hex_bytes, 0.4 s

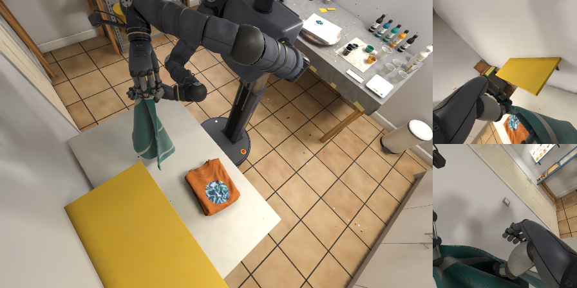R -207 585 453, -72 9 -69, -69 0 73, 58, tips 15 11 124, 21 84 125, 4 84 125, -13 84 122, -28 86 109. L -156 483 402, 6 96 -27, -20 28 94, 0, tips 12 -42 124, 22 -51 126, 6 -52 126, -13 -47 122, -28 -49 110. Base. Camera 1040, 12 89 45, 99 -13 0

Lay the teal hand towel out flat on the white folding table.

7AC80F82680080080064B800800800800800800800800800800800800800800800800800800800800800FFF800800800800800800800800800800800800800800800800800800
